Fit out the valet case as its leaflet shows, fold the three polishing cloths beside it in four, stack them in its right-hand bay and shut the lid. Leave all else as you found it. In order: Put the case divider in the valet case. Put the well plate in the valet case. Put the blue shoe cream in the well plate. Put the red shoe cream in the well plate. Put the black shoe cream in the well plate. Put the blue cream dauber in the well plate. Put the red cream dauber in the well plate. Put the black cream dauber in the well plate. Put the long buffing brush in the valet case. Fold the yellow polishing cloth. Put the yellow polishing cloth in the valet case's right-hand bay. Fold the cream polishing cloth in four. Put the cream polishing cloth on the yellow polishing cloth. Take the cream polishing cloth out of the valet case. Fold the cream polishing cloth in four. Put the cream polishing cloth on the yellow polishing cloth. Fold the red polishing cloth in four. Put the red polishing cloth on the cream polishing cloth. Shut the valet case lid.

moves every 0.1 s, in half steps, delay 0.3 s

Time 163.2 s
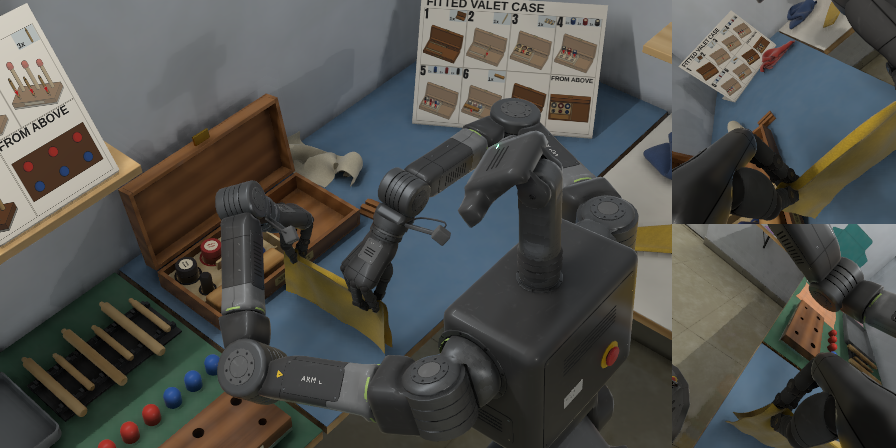C544 R496845552500600500431500428000t514536624i522546624m507547625r490543556l478542551e566805626 L461845587500600500431500428000t516463625i526453625m507451625r490457556l478458551e448825500

hold
hold
hold
hold
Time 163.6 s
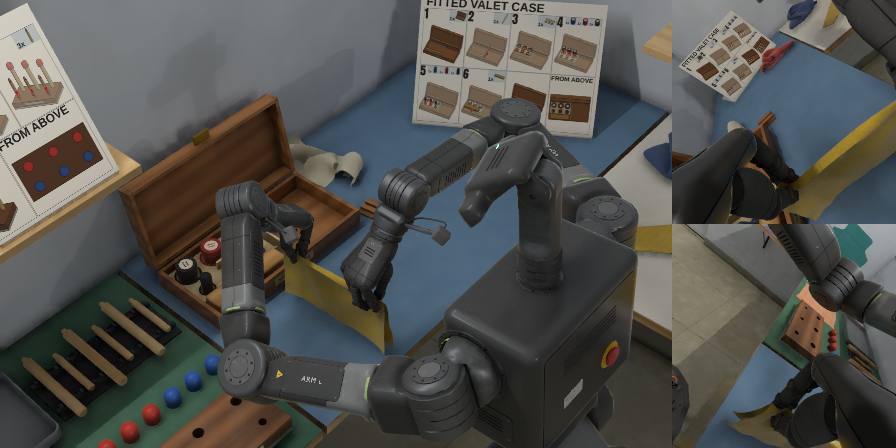C544 R496845552500600500431500428000t514536624i522546624m507547625r490543556l478542551e566805626 L461845587500600500431500428000t516463625i526453625m507451625r490457556l478458551e448825500

hold
hold
hold
hold
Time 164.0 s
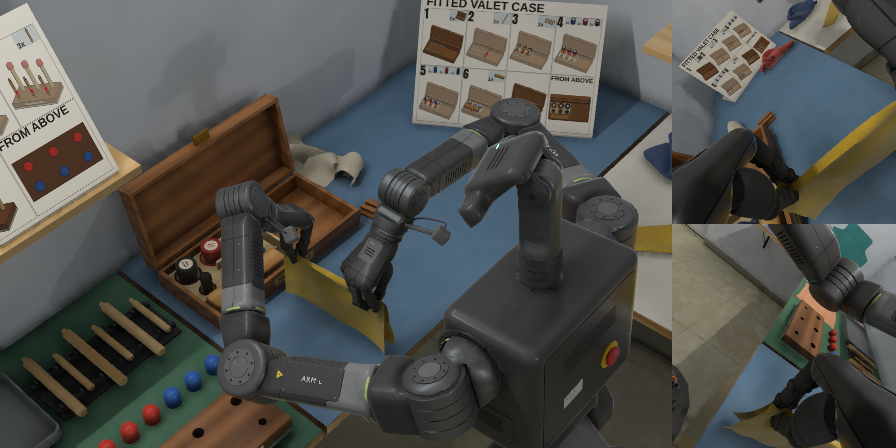C544 R496845552500600500431500428000t514536624i522546624m507547625r490543556l478542551e566805626 L461845587500600500431500428000t516463625i526453625m507451625r490457556l478458551e448825500

hold
hold
hold
hold
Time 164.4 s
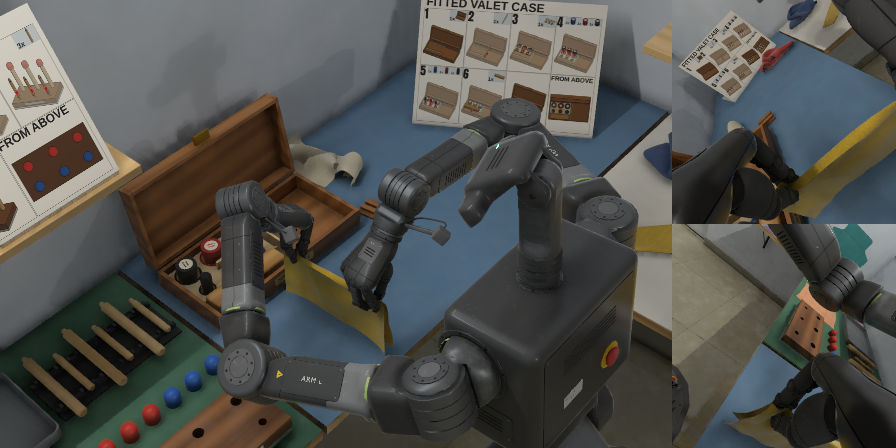C544 R496845552500600500431500428000t514536624i522546624m507547625r490543556l478542551e566805626 L461845587500600500431500428000t516463625i526453625m507451625r490457556l478458551e448825500

hold
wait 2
R506502502 L505502504
R509506507 L509506507
R516512512 L516510512
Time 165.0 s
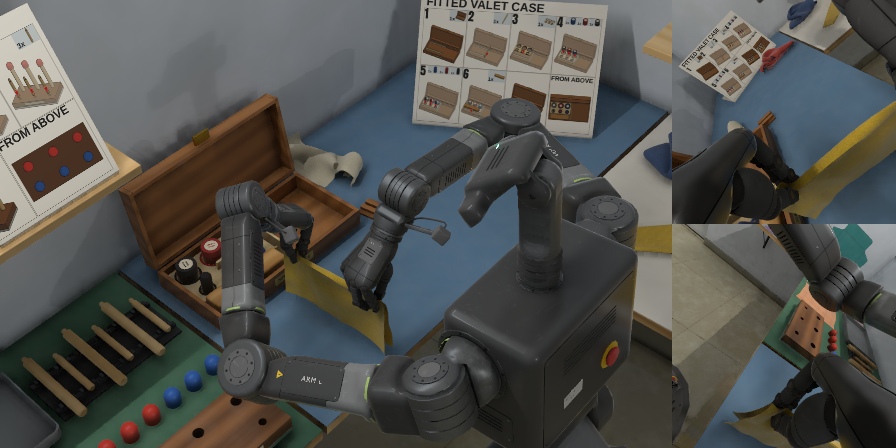C544 R496845552500600500431500428000t514536624i522546624m507547625r490543556l478542551e566805626 L461845587500600500431500428000t516463625i526453625m507451625r490457556l478458551e448825500

R519516518 L519512518
R522518520 L523516523
R525518523 L524518524
R526518525 L526520525
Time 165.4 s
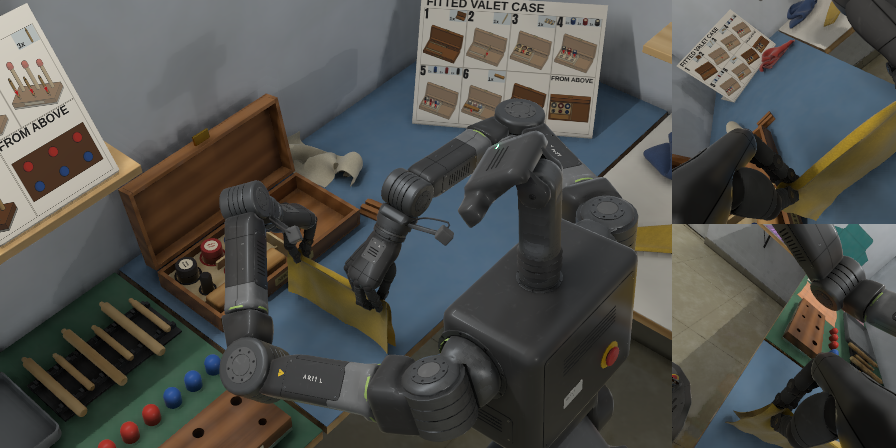C544 R498847555500600500431500428000t514536624i522546624m507547625r490543556l478542551e568806626 L463847589500600500431500428000t516463625i526453625m507451625r490457556l478458551e449825502

R526518525 L526518525
R527518524 L526518525
R527518524 L527516524
R525520523 L525518523
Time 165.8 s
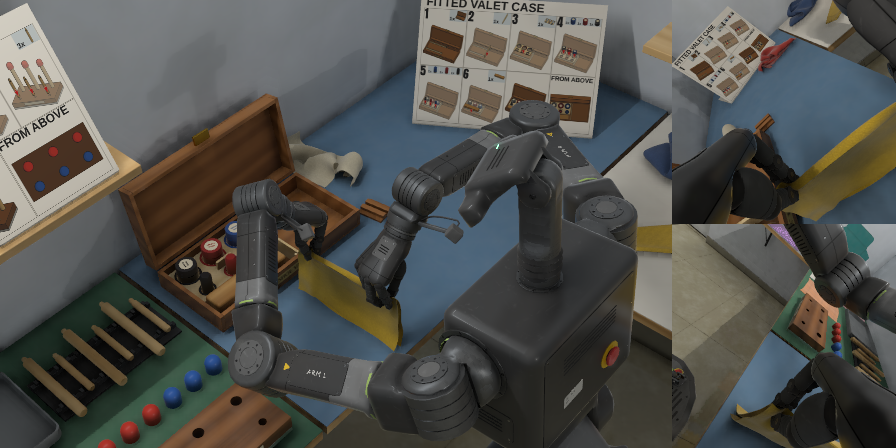C544 R502851560500600500431500428000t514536624i522546624m507547625r490543556l478542551e576809628 L468851594500600500431500428000t516463625i526453625m507451625r490457556l478458551e451827506

R523520523 L524520524
R523522523 L523522523
R522524520501500498500 L523522523
R522524520e534502502 L524524521
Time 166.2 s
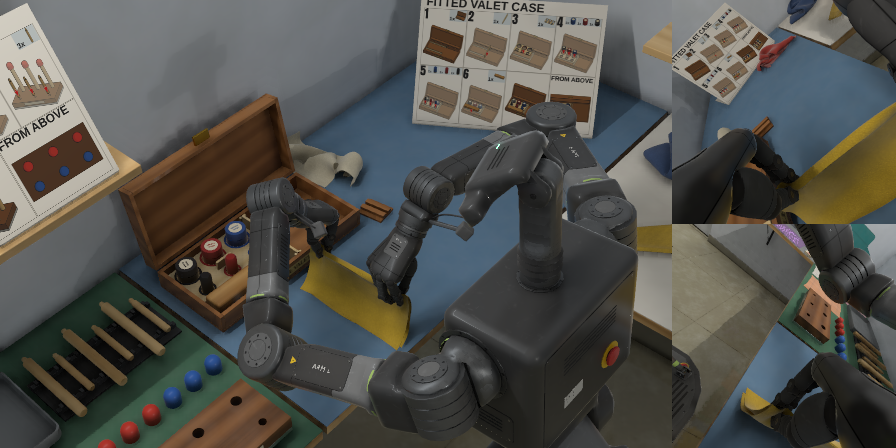C544 R508856565500600500431499428000t514536624i522546624m507547625r490543556l478542551e585811630 L473855600500600500431500428000t516463625i526453625m507451625r490457556l478458551e455828510

R522524520 L522524520
R522524520 L522524520
R522526520 L521524522
R521524522 L521524522
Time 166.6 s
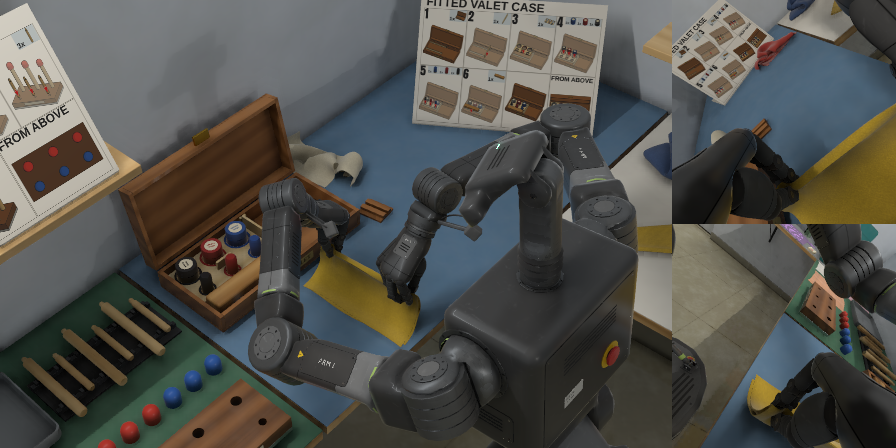C544 R512861570500600500431500428000t514536624i522546624m507547625r490543556l478542551e592813630 L478861605500600500431500428000t516463625i526453625m507451625r490457556l478458551e459830514

R521522522 L520524520
R521520519 L521522519e515500517
R519518515 L519518518
R514514511 L513512513
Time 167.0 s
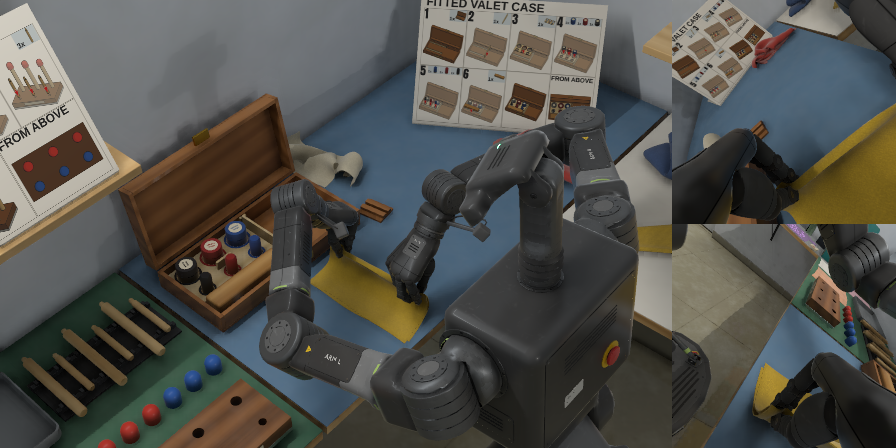C544 R517866575500600500431500428000t514536624i522546624m507547625r490543556l478542551e599814629 L482866610500600500431499428000t516463625i526453625m507451625r490457556l478458551e463831518

R509510507 L509508507
L506504502
R503500500
hold
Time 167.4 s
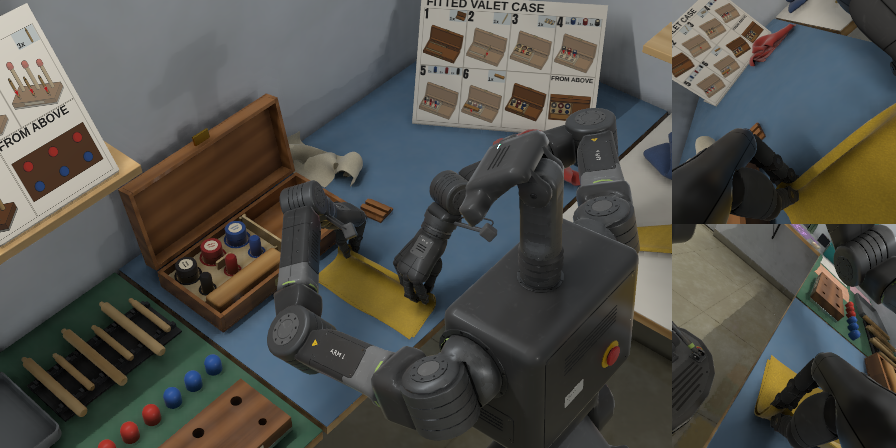C544 R520870579500600500431500428000t514536624i522546624m507547625r490543556l478542551e605815629 L486870614500600500431500428000t516463625i526453625m507451625r490457556l478458551e466832522

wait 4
R498498496
hold
hold
hold
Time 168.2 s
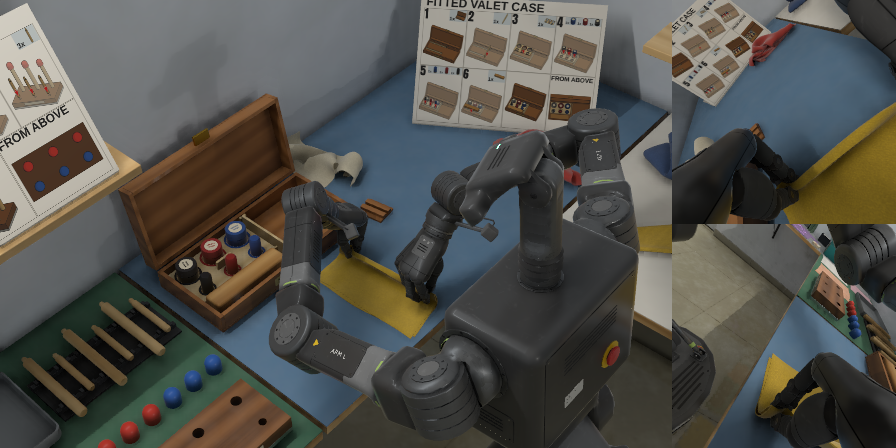C544 R521871579500600500431500428000t514536624i522546624m507547625r490543556l478542551e606815629 L486871614500600500431500428000t516463625i526453625m507451625r490457556l478458551e467832522

Rt504526489i498490495m498490493r500500501 Lt502471487i494510495m498511493r500500501l500500501
Rt503511495i501503500m499503498r500500503l500499501 Lt500488494i498498499m499498497r500501504l501502502
Rt501494500i501518502m500515501r500498507l500499505 Lt500507498i501482502m500485500r500502508l500501504
R501498496t501486501i499520502m500518501r500497508l501498505 Lt501514500i501484500m501480501r500501505l500502505
Rt501483501i499519500m500520500r500498506 Lt500518501i500481499m501480501
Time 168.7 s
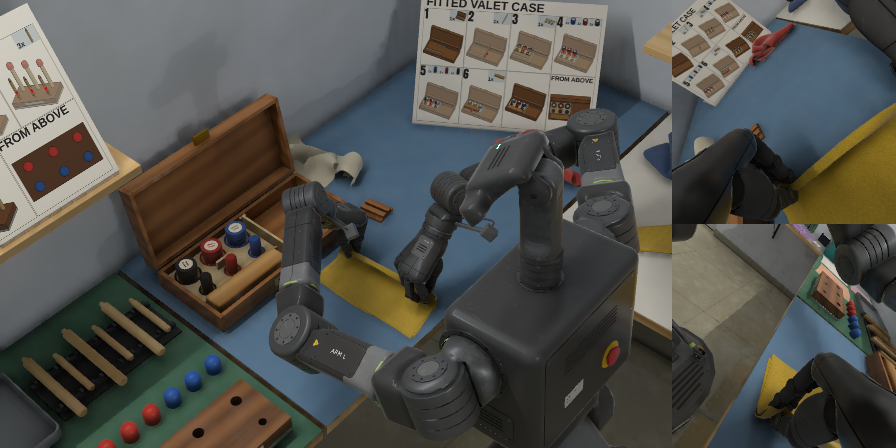C544 R520871579500600500431500428000t514536624i525545624m506547625r490543556l478542551e606815629 L486871614500600500431500428000t515463625i523452625m505452625r490457556l478458551e467832522

Rt500491501m500511500r500499503l500500502 Lt500510501i499490499m500490500r500500502l500500502
Rt500497500r500500502l500500502 Li500495500m500497500l501500502
Lr500500502
Rl500500502 Lr500500502l500500502
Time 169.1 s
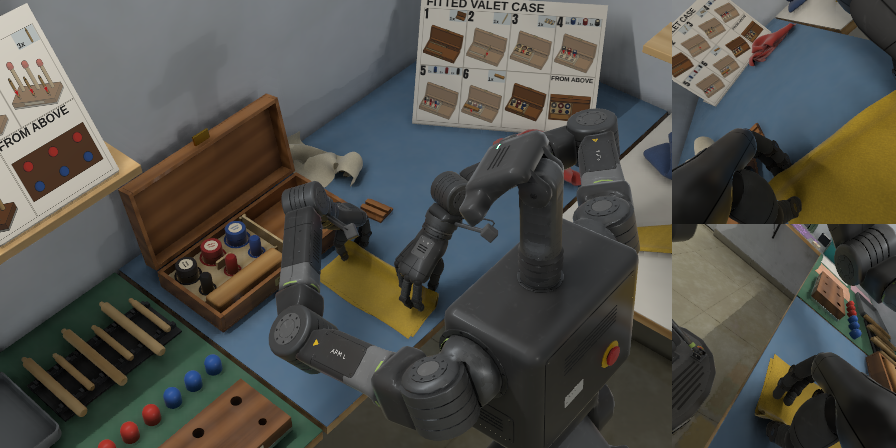C544 R521871579500600500431500428029t515524624i524567625m506569625r490540564l479540556e606815629 L486871614500600500431500428030t515476624i524432625m506430625r490459562l478461557e467832522

Rl501500501 Ll500500502
Rl501500501 Lr500501501
hold
Rt500501500l500499501
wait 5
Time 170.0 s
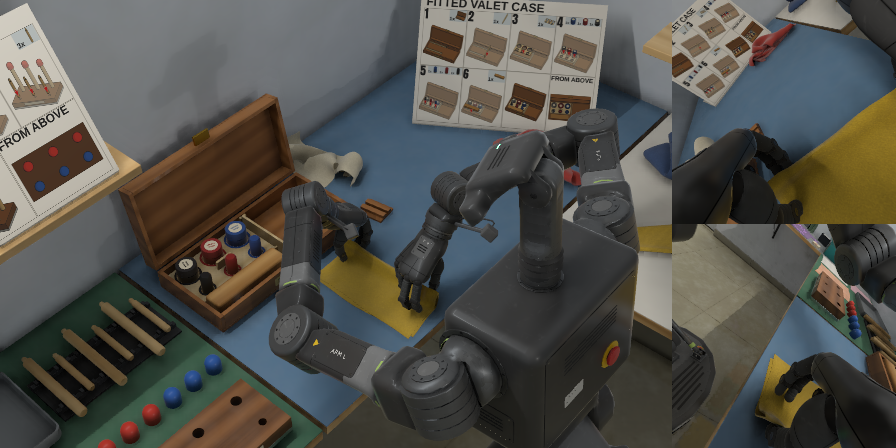C544 R521871579500600500431500428032t515523624i524570625m506571625r490540566l478539560e606815629 L486871614500600500431500428033t515477625i524429625m506429625r490460566l478461560e467832522

R501492498 L502488501
R503484502 L503478502
R505474504 L508466503
R506466505 L509458505e495472509
R508462506 L506452499500498500500e486464504
R508464506 L499452492500496500500e481470495
R508470503 L492456478500494500500
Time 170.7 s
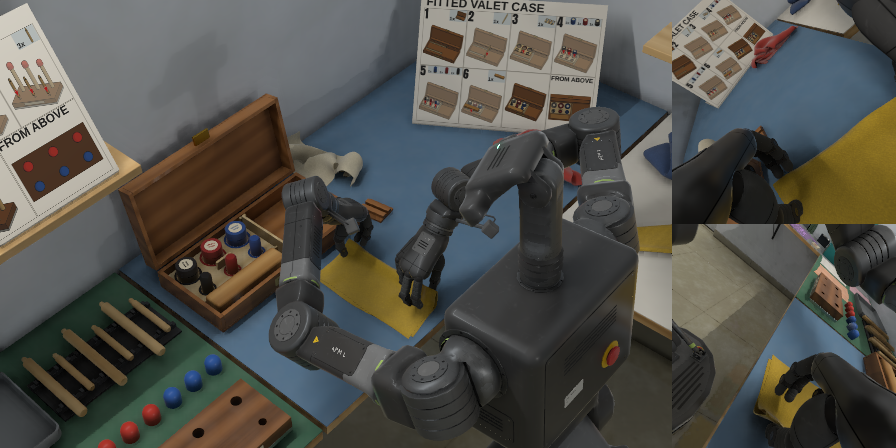C544 R521868580500600500431500428032t515524624i524570625m506571625r490540566l478539560e607814629 L487867615500600500431500428033t515477625i524429625m506429625r490460566l478461560e467830523

R504478501 L485460468500494500500
L480462461501492498500
L478464460501492498500
L477464459500492500500
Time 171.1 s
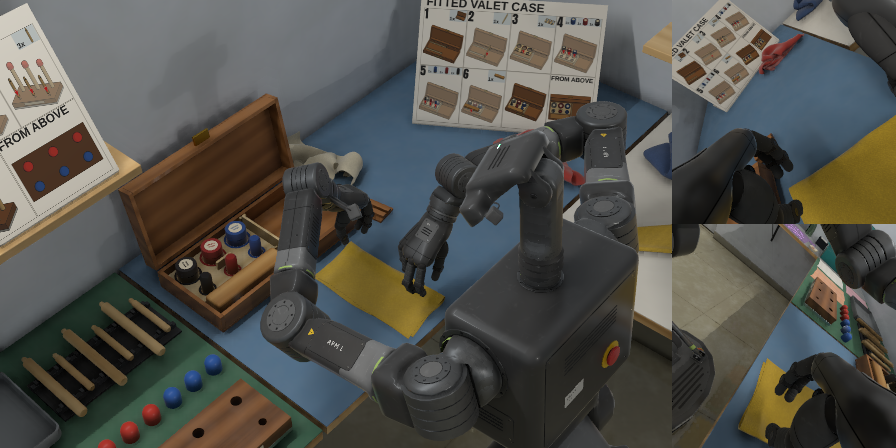C544 R523861581500600500431500428032t515524624i524570625m506571625r490540566l478539560e609811629 L487858614499600500433500426033t515477625i524429625m506429625r490460566l478461560e463824522

R500498500 L477464459498490499500
R497494500500506500500 L478462457498490499500
R492490504500514500500 L478464457500492500500
R485486506500524500500 L477464459500492500500
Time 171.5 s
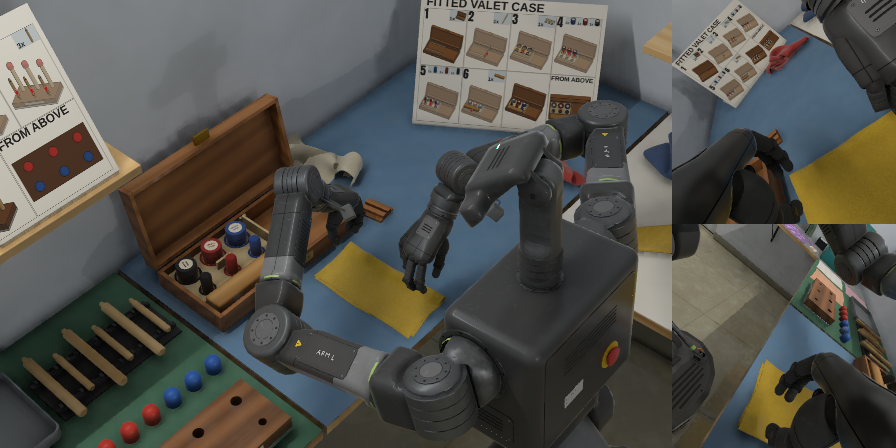C544 R523860581500600500431500428032t515524624i524570625m506571625r490540566l478539560e609811629 L482851606500600501437500422033t515477625i524429625m506429625r490460566l478461560e456824515

R481482508500530500500e499486502 L477466459500490500500
R479480511502536501500 L476468456500488500500e480500467
R477478513502540501500 L479474453500488500500e481502462
R477478513500540500500 L478480450498488499500
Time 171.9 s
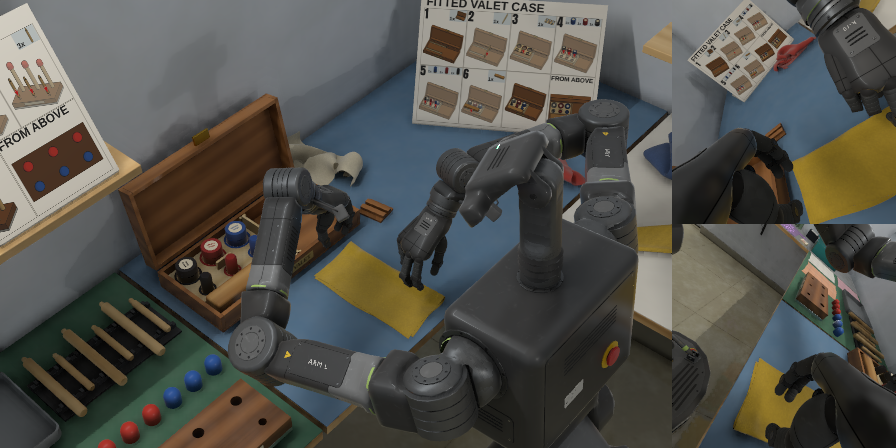C544 R521859583500600500424500435032t515524624i524570625m506571625r490540566l478539560e610810629 L478844598500600500442500418033t515477625i524429625m506429625r490460566l478461560e451822508

R474476513500540500500 L478480447498486499500
R474478513500542500500 L478486447500484500500
R474476513502542501500 L478488447500484500500
R476478511502542501500 L479488446500484500500
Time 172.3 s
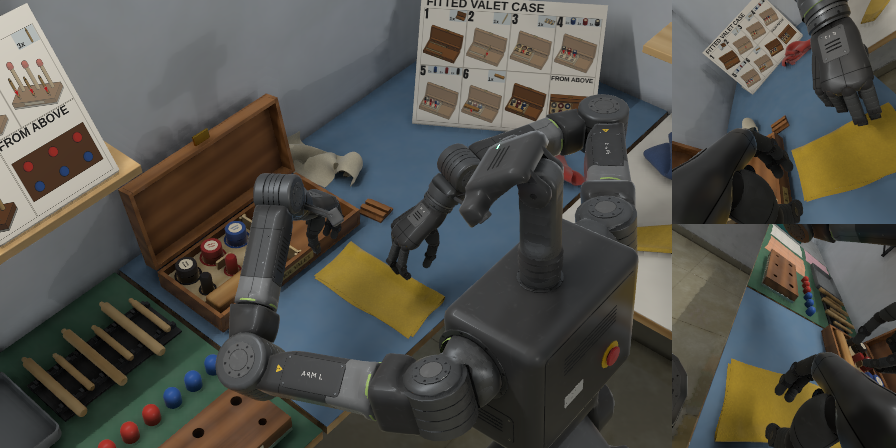C544 R516855586500600500409500458032t515524624i524570625m506571625r490540566l478539560e609808629 L473838588500600500450500414033t515477625i524430625m506429625r490460566l478461560e446822500

R477484510500540500500 L479486446500484500500
R479492507500540500500 L478486447500484500500
R482500504500542500500 L478488447498482499500
R483506499500542500500 L480488448498484499500
